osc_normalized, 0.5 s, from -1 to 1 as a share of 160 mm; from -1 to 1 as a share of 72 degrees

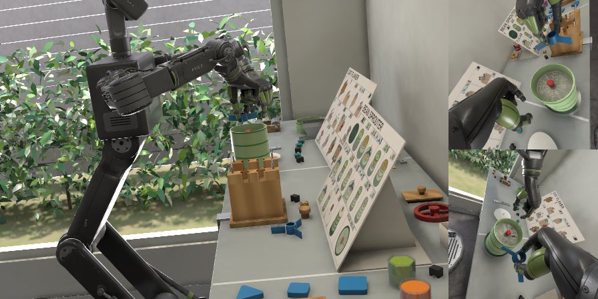R 403 -221 235, 0 0 -100, 51 86 0, 13, tips 15 26 124, 15 63 126, 7 45 63, -10 43 56, -22 42 51. L 443 -40 195, -1 0 -100, -70 72 1, 17, tips 15 -24 124, 15 -69 126, 7 -44 72, -9 -40 64, -21 -39 58. Base. Camera 487 -1898 583, -9 96 -26, 99 6 -13

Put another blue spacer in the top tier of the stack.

[0.056, 0.531, -0.161, 0.000, 0.000, 0.000, 1.00, 0.000, 0.000, 0.000, 0.000, 0.000, 0.000, 0.000, 0.000, 0.000, 0.000, 0.000, 0.000, 0.000, 0.000, 0.000, 0.286, 0.690, -0.160, -0.002, 0.001, 0.089, 0.66, 0.000, 0.000, 0.000, 0.000, 0.000, 0.000, 0.000, 0.007, 0.003, 0.001, -0.006, 0.005, -0.002, 0.002, 0.007, 0.000, 0.000, 0.000]
